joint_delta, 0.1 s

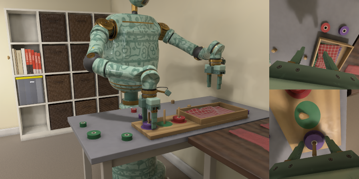R joints 50 40 -58 77 88 -100 -14, 505 -307 817, 0 -1 -100, 97 -26 0, 72. L joints 59 28 -56 85 101 -125 -16, 517 187 919, -1 0 -100, 97 -24 0, 62. Torso joints 368. Base. Camera 1181 -948 1155, -75 63 -20, 64 77 -2

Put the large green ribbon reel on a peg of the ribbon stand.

R502505501508506493505500 B500500500
